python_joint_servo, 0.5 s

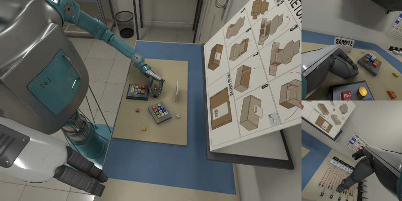R joints 126 54 -80 97 -92 97 -137, 472 -287 529, 0 0 -100, 100 0 0, 96, tips 15 -12 123, 21 106 124, 4 106 125. L joints -2 42 -20 92 98 -17 4, 446 236 30, 22 -82 -53, -97 -26 0, 5, tips 15 -31 124, 16 -59 126, 7 -44 68. Torso joints 405. Base. Camera 628 -307 818, -20 52 -83, 95 32 -3
right.servo_j([2.194, 0.945, -1.392, 1.694, -1.605, 1.687, -2.399])
right.gripper.move(0.096)
right.move_thumb(0.015, -0.012, 0.123)
right.move_index(0.021, 0.106, 0.124)
right.move_middle(0.004, 0.106, 0.125)
left.servo_j([-0.036, 0.739, -0.354, 1.613, 1.703, -0.295, 0.077])
left.gripper.move(0.005)
left.move_thumb(0.015, -0.031, 0.124)
left.move_index(0.016, -0.059, 0.126)
left.move_middle(0.007, -0.044, 0.068)
torso.move(0.405)
base.move(0.000, 0.000, 0.000)

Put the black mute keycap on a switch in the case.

right.servo_j([2.194, 0.944, -1.392, 1.692, -1.605, 1.687, -2.399])
left.servo_j([-0.020, 0.718, -0.283, 1.855, 0.725, -0.617, 0.853])
left.gripper.move(0.000)
left.move_thumb(0.015, -0.035, 0.123)
left.move_index(0.016, -0.055, 0.124)
left.move_middle(0.006, -0.044, 0.068)
